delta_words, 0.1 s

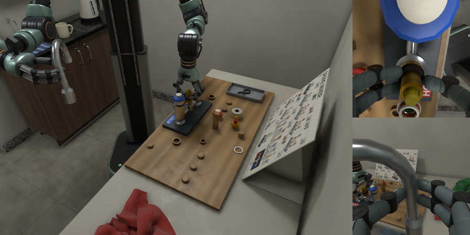R -352 349 640, 97 17 -18, -19 0 -98, 13, tips 0 -15 144, 12 15 145, -12 14 145. L 33 602 860, 0 100 0, -86 0 51, 26, tips 0 24 129, 12 -19 131, -12 -19 131. Base. Camera 717, -2 64 77, 100 3 0

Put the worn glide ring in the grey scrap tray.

R right 0 tipaway 0 close 13t500531482i500471485m500471485 L up 24 close 15t500494497i500506497m500506497 B500500500
